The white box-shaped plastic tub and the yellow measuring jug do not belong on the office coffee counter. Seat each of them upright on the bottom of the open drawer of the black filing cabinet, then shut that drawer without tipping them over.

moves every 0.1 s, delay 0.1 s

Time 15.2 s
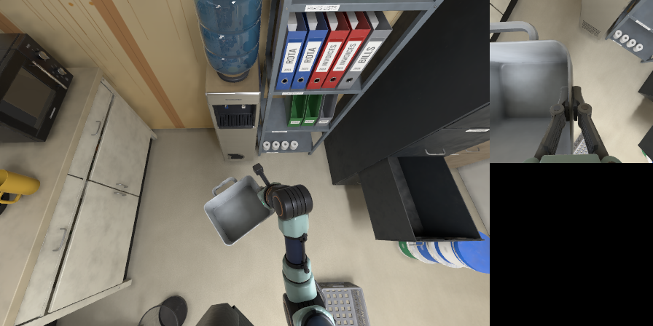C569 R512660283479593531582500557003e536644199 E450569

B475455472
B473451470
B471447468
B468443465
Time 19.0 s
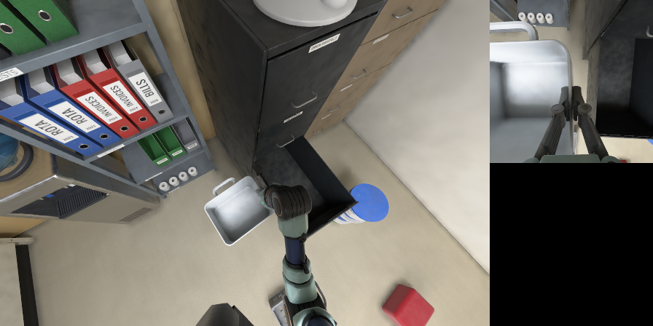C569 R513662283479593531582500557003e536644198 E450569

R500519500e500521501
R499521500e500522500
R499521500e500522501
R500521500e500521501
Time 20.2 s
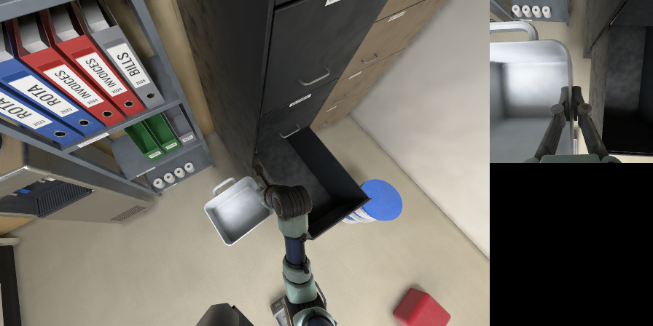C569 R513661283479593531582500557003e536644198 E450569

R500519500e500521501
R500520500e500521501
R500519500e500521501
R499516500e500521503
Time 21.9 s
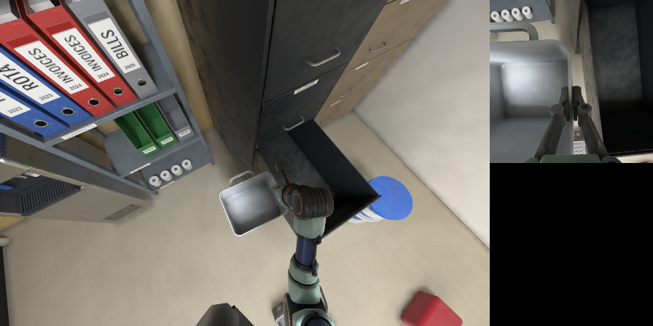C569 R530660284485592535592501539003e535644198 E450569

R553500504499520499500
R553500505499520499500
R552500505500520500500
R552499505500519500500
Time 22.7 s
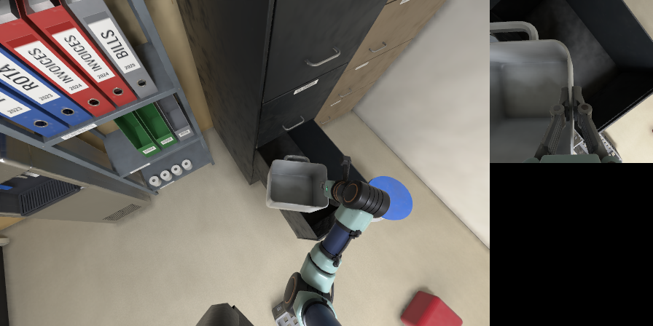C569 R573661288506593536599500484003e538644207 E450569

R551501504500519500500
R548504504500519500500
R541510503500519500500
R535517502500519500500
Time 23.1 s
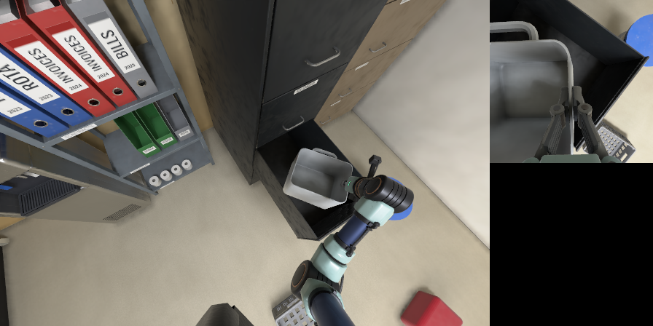C569 R594662289515593534591500458003e544643214 E450569

R527525500500519500500
R519531499500519500500
R511540497501519500500
R504546497501518501500
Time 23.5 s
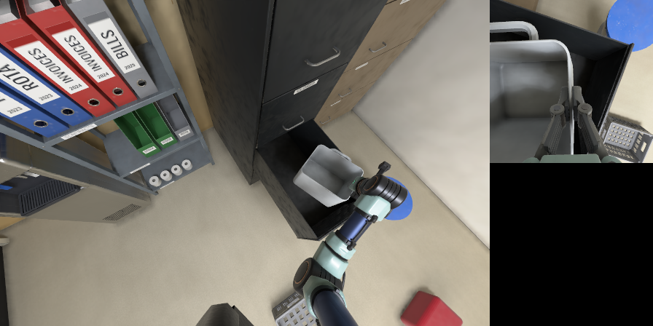C569 R604674289525593527575499434003e546643215 E450569

R499550496500517501500
R497554495500517501500
R496555494501515501500
R495553492501512501500
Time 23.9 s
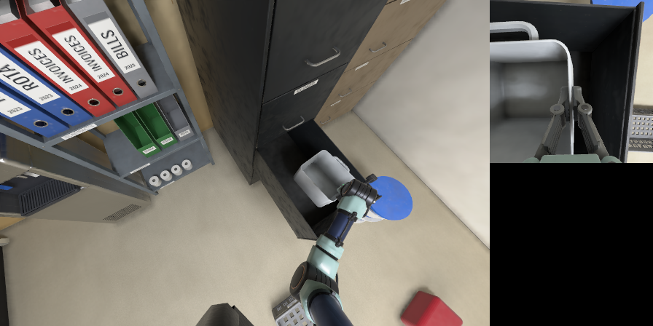C569 R605696287532593520556498417003e543643213 E450569

R496554490501508502500
R497553489501504502500
R498554488
R498552490
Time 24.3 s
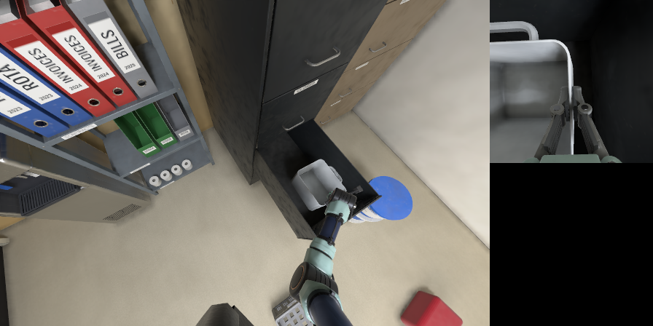C569 R604718283533593516546499411003e543643213 E450569

R498550494
R498544498
R499532501
R499523500
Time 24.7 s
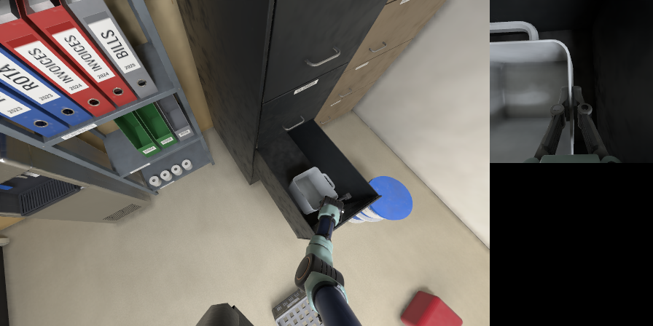C569 R603739281533593516546499411003e547642218 E450569

R499516500
R499514500
R499508501
hold
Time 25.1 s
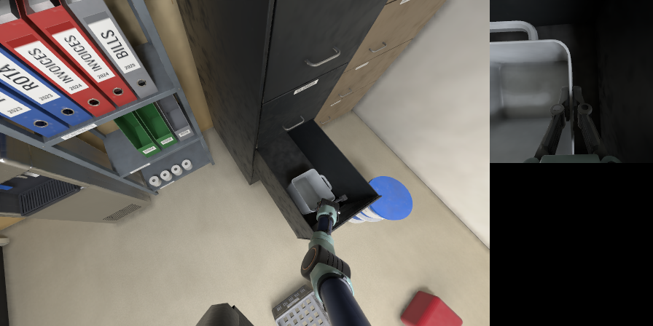C569 R603746281533593518547500412003e551640224 E450569

hold
R499502499500500500530
hold
hold
hold
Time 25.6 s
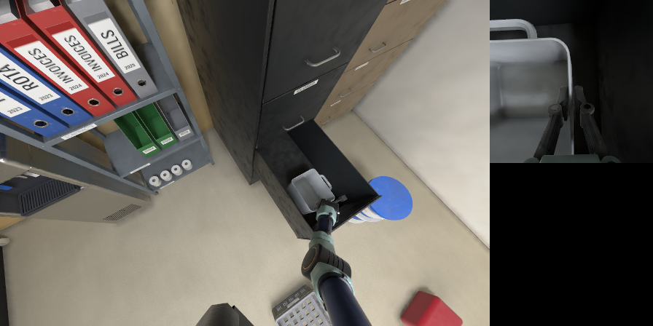C569 R603746281533593518547500412014e552640225 E450569

hold
hold
R500498500
R500488500
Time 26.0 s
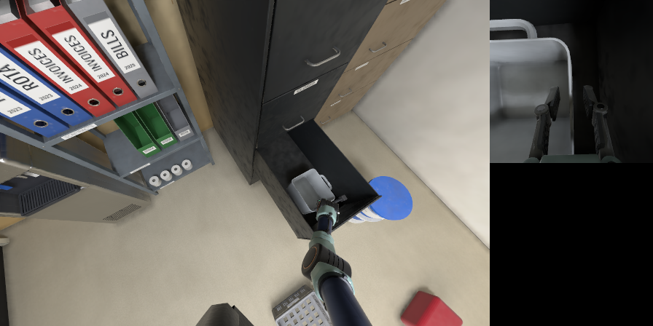C569 R603746281533593518547500412036e552640225 E450569

R500474500
R499460502
R499454506
R498462522
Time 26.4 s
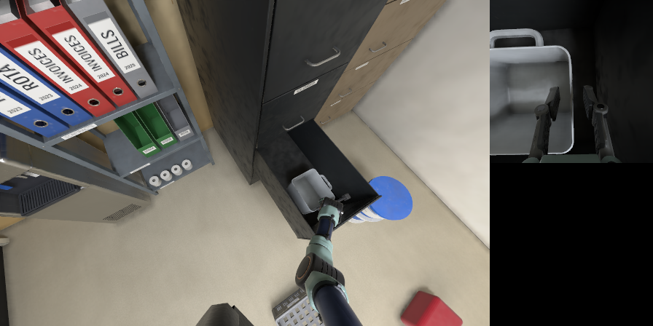C569 R603736281533593518547500412036e546642217 E450569

R495474539
R493486552
R488490554500498500503
R479487548500495500500
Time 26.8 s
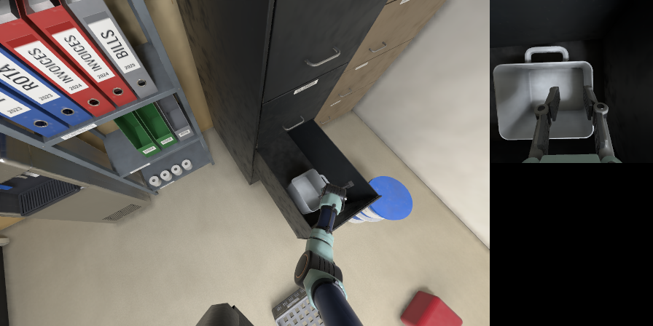C569 R601724294533593517547500411036e547641223 E450569

R470480539500493500506
R463473527499490500500
R459469518499488501504
R458468511499487501500
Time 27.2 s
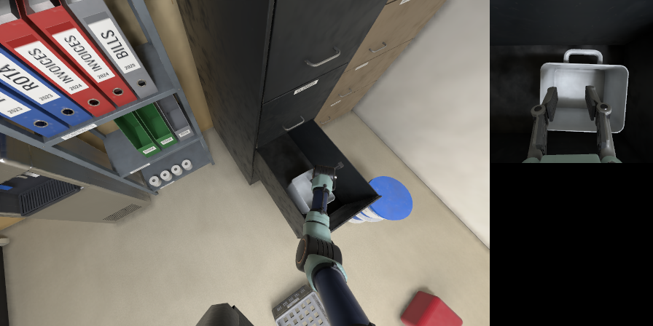C569 R590716311532593520555499416043e546639231 E450569

R457468509500487501504
R457467510500487501500
R457468509499487501504
R456467510499487501500
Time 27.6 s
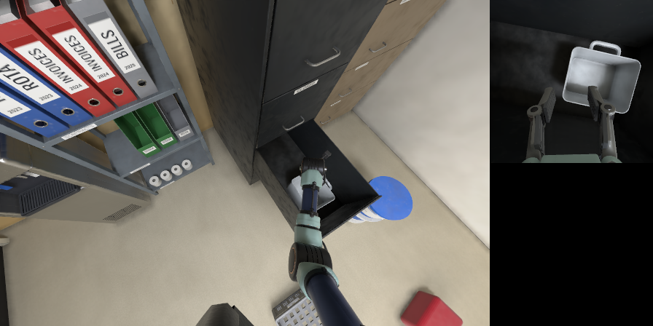C569 R572702316527593525569499428050e541640227 E450569

R457468509499487501504
R457467509499487501500
R456466510499487501504
R456466510499487501500
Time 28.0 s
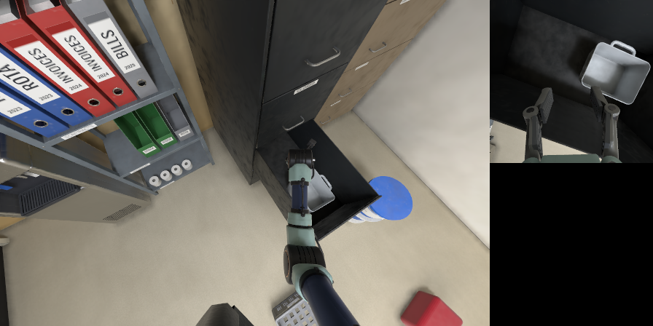C569 R556690320523593528580499440057e537641227 E450569

R456466510499487500504
R456466510499487500500
R456466509498487501504
R456466509498487501500
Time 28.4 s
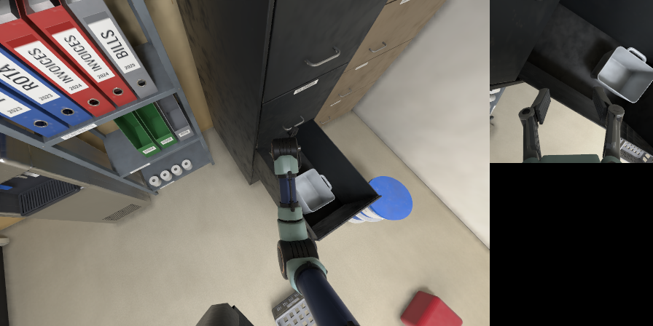C569 R535674324517594531591498458065e533639232 E450569

R456466510499487501504
R456466510499487501500
R457467510499487501504
R456466510499487501500
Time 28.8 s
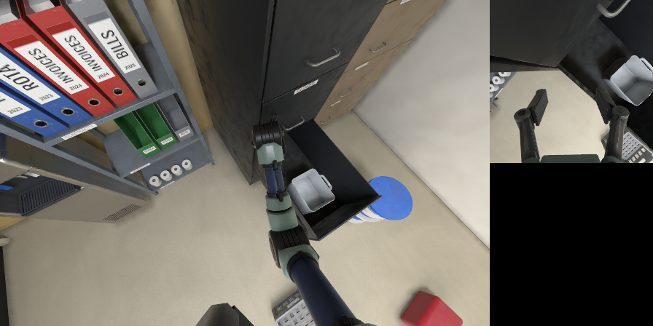C569 R517660328510594532597498475072e527635241 E450569

R455466510499487501505
R457467509499487501500
R456466509499486501504
R456466509499487500500
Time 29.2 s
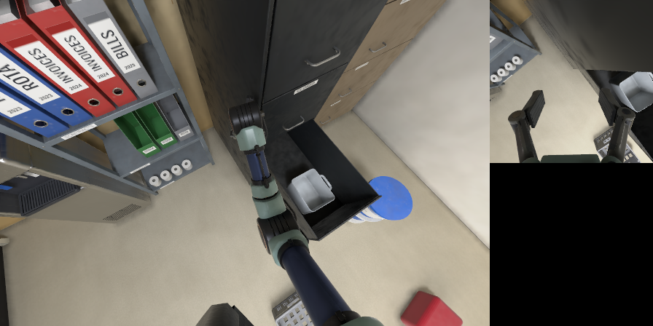C569 R501648332504594532600498491080e519628250 E450569

R457466510499488500504
R457467510499487501500
R456466510499487501504
R457467509499487501500
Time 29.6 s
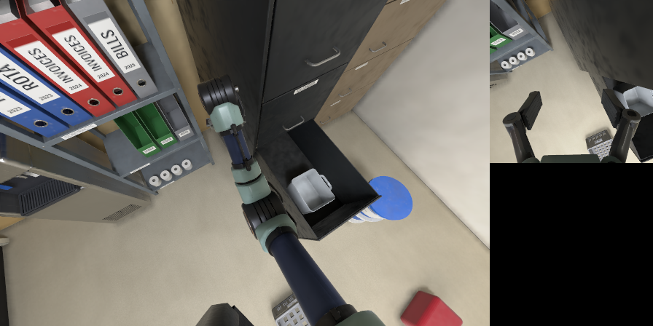C569 R480632337498595531599498513087e509617260 E450569

R457466509500487501504
R459467509500488501500
R460469508500488501500
R468475507500491501500
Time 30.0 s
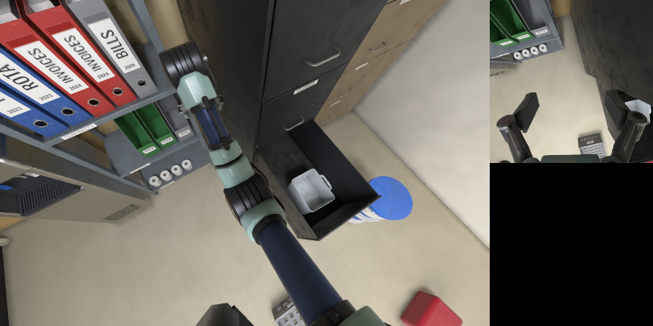C569 R462618341492595529595499530094e499603267 E450569

R478483504500494501500
R489491502
R497498501500498500500
R500500500
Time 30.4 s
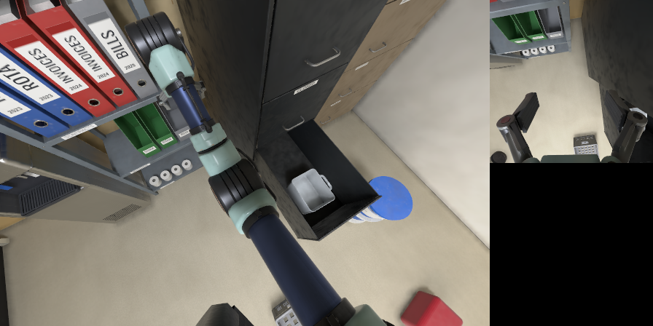C569 R453611343489595528592500539094e494594270 E450569

hold
hold
B501503501
B503507501
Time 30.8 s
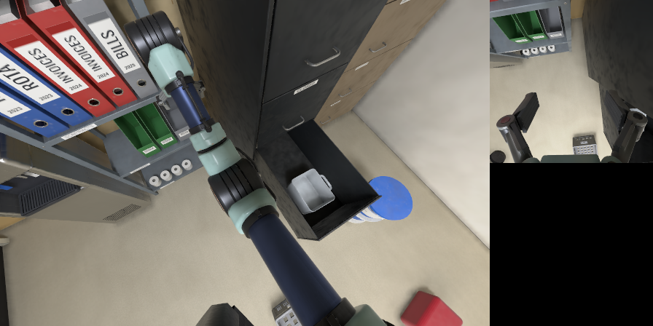C569 R452610343488595527591500540094e494594271 E450569

B506513502
B508518504
B510524505
B512528506
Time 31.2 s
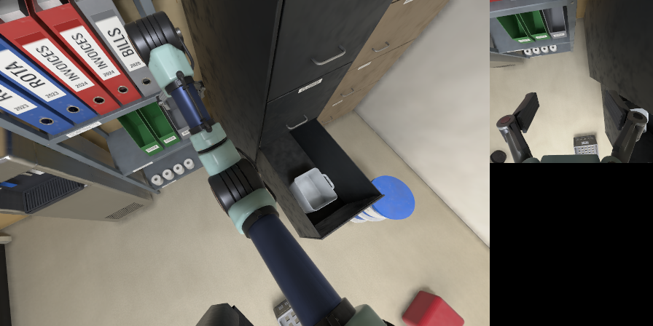C569 R452610343488595527591500540094e494594270 E450569

B515533506
B517537507
B518542508
B519546509
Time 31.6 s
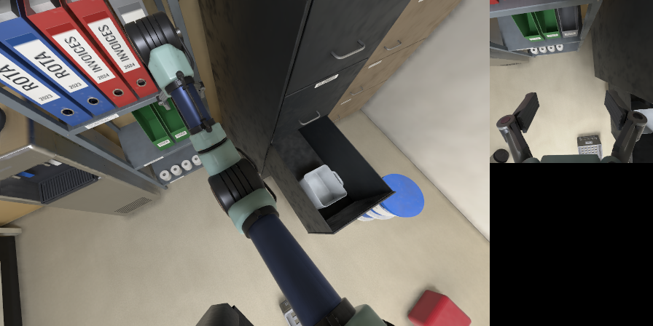C569 R452610343488595527591500540094e493594270 E450569

B522551510
B524554511
B525557512
B526560512
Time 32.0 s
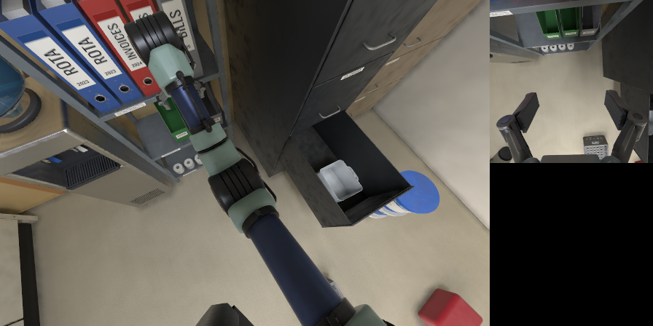C569 R452610343488595527591500540094e491594269 E450569

B527564513
B527564513
B528567513
B529568513
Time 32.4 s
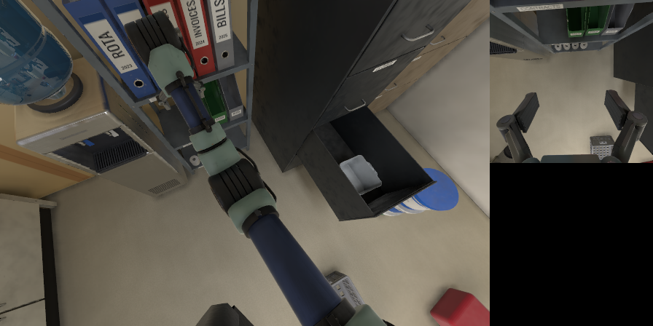C569 R452610343488595527592500540094e493594270 E450569

B531571514
B530570514
B530571514
B530571514
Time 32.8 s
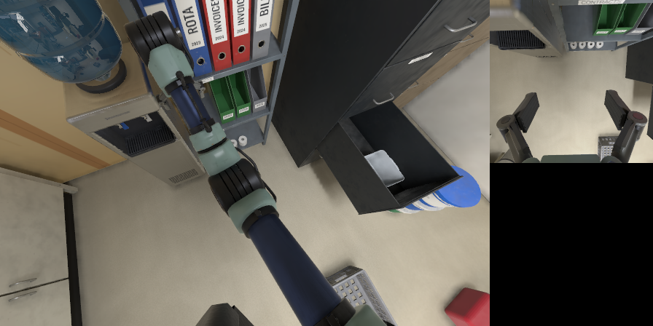C569 R452610343488595527592499540094e494594270 E450569

B530570514
B530569514
B529568513
B528566513
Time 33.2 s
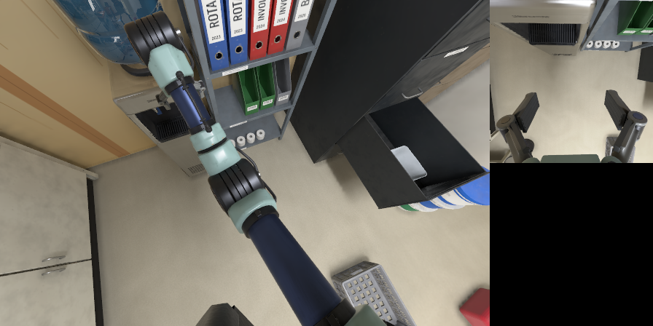C569 R452610343488595527591499540094e490594269 E450569

B528565513
B527562513
B526559512
B524556511
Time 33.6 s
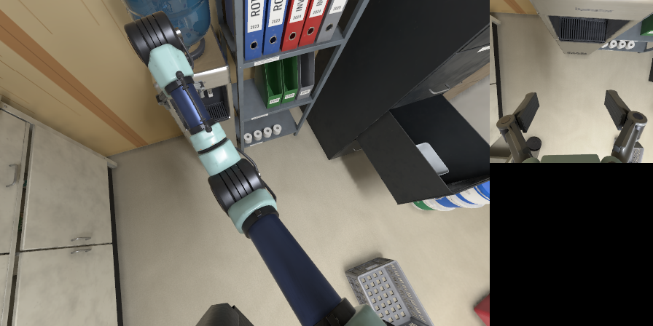C569 R452610343488595527592499540094e494594270 E450569

B523553510
B521549510
B520546509
B518541508
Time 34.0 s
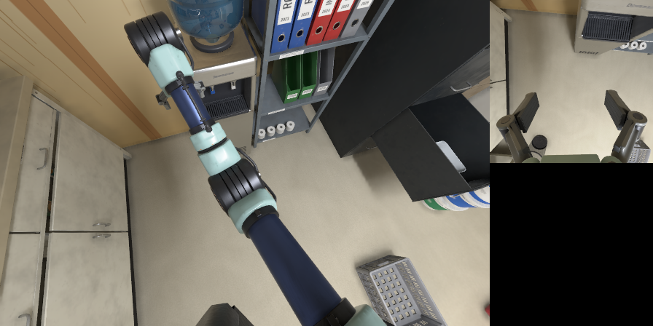C569 R452610343488595527592500540094e494594271 E450569

B515535507
B514531506
B511526505
B509522504
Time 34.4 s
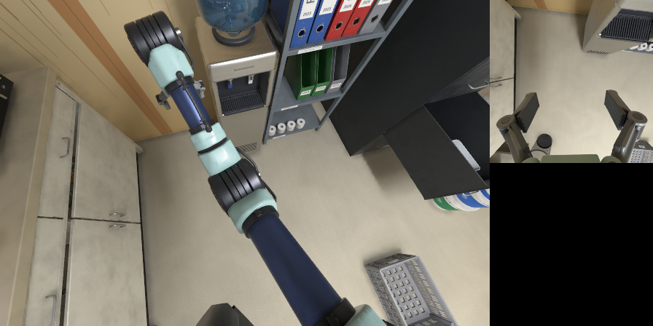C569 R452610343488595527591500540094e494594271 E450569

B507516504
B505511503
B503506501
B503503503
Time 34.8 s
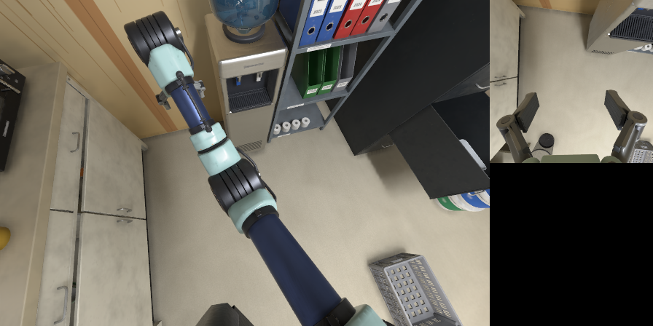C569 R452610343488595527592500540094e494594270 E450569

B508504512
B517508525
B525513537
B533518548
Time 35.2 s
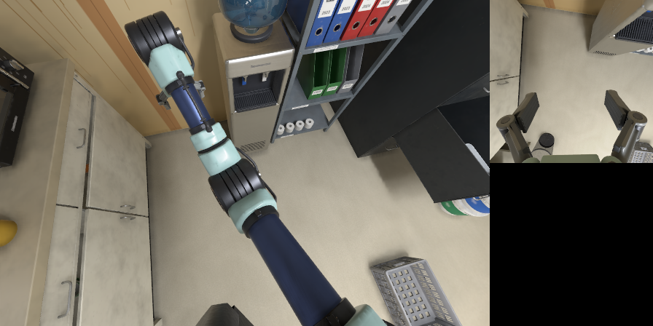C569 R452610343488595527591500540094e493594271 E450569

B539522557
B545526567
B549528574
B551529577
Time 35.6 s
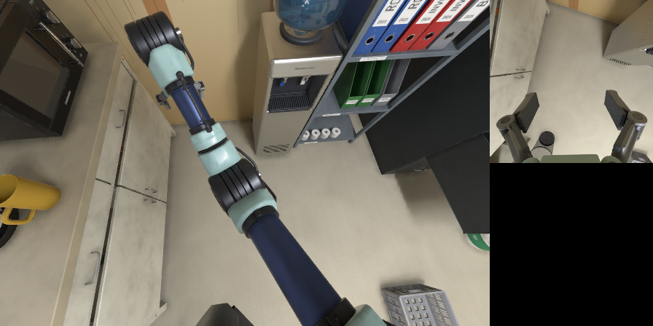C569 R452610343488595527591500540094e489594270 E450569

B553531581
B553531580
B552531579
B549529575
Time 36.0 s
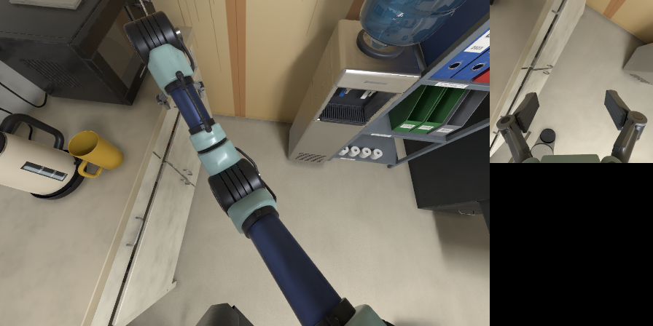C569 R452610343489595527592499540094e493594270 E450569

B546526570
B542523564
B536520554
B529516544
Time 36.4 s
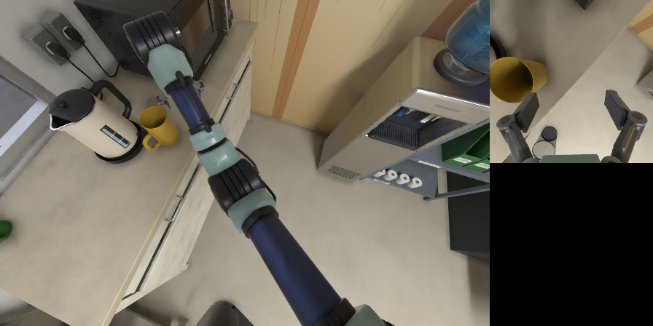C569 R452610343489595528592499540094e494594270 E450569

B521511531
B513506519
hold
hold
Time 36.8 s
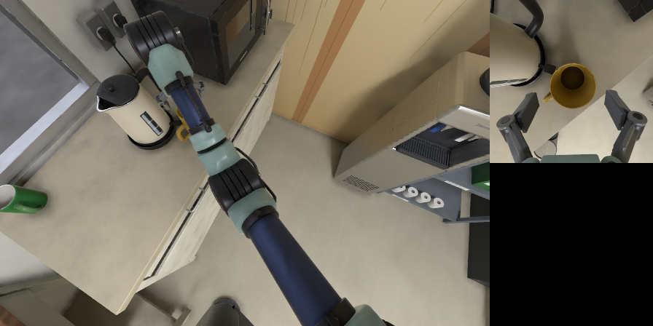C569 R452610343489595528592499540094e494594270 E450569

hold
hold
hold
R504510497502503501500
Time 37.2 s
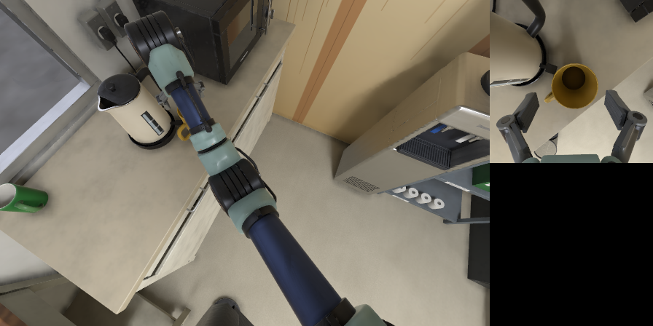C569 R452610343488595527591500540094e494594271 E450569

R507520494504505502500
R506528496503504502500
R502528502502503501500
R499526507
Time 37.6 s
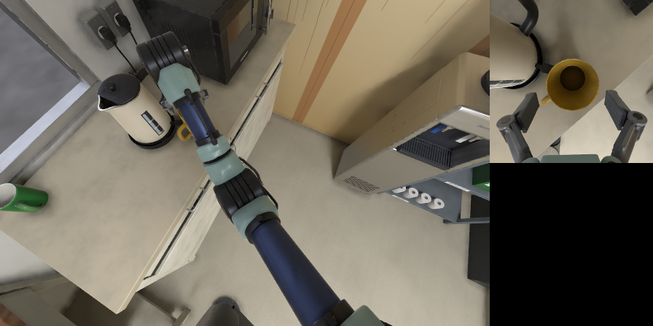C569 R454617341488594531593500536094e496601267 E450569

R497526507
R497523508
R497519507
R499511504
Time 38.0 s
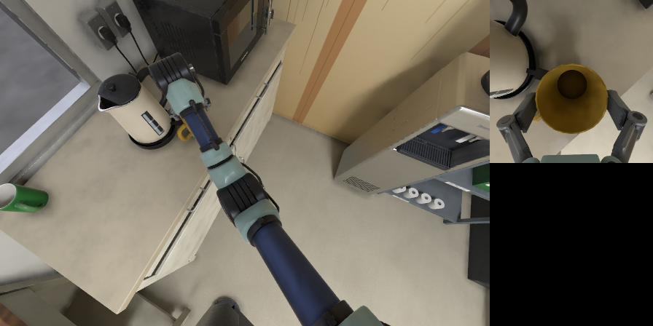C569 R454627344488594532594500534094e497604266 E450569

hold
R500500500
R500500500500500500460
R500500500500500500460
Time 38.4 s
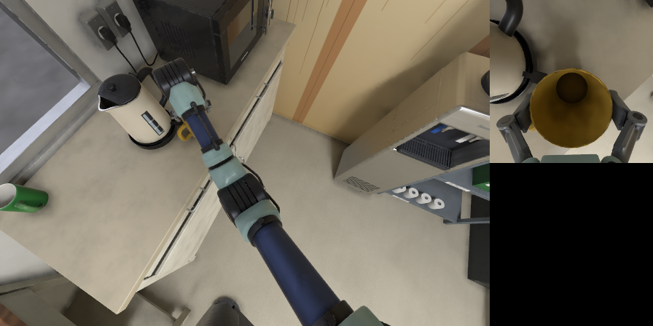C569 R453631345488594532594500535094e497604266 E450569

R500500500500500500460
R500500500500500500460
R500500500500500500490
R500500500500500500490
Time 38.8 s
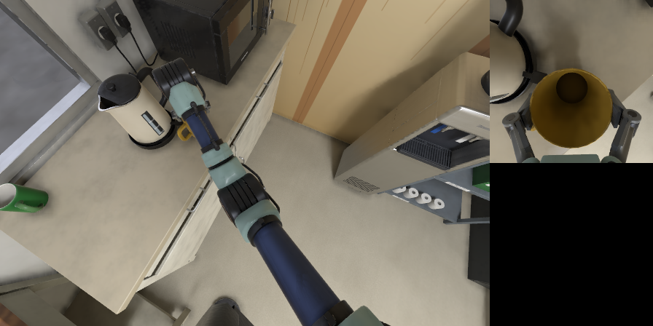C569 R453631345488594532594500535088e497604266 E450569

R500500500500500500490
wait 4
R501488500
R503475502501499500500
R512469508501498500500
R523472513500497500500
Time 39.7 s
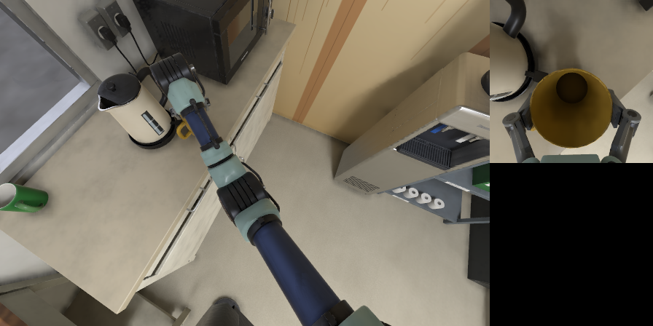C569 R454626346488594533594500535088e497603267 E450569

R536482520499496500500
R544490525500495500500
R547496526500495500500
R545498525500495500500
